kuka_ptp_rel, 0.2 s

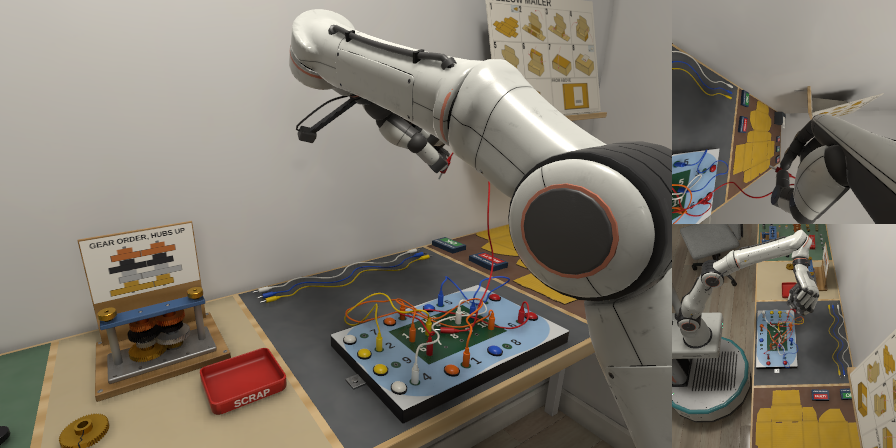R joints -4 25 50 -104 124 -21, 607 -184 288, -49 -53 -69, 68 -73 8, 0, tips 25 53 155, 26 77 157, 10 64 89, -14 61 79, -31 60 72. Torso joints 296. Base. Camera 90 313 419, 84 -44 -31, -48 -88 -3

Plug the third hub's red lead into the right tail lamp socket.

PTP_REL {A1 -1.75, A2 -4.67, A3 6.84, A4 -3.23, A5 -2.37, A6 -2.43}
SET_thumb({thumb_x 0.4, thumb_y -0.3, thumb_z 1.0})
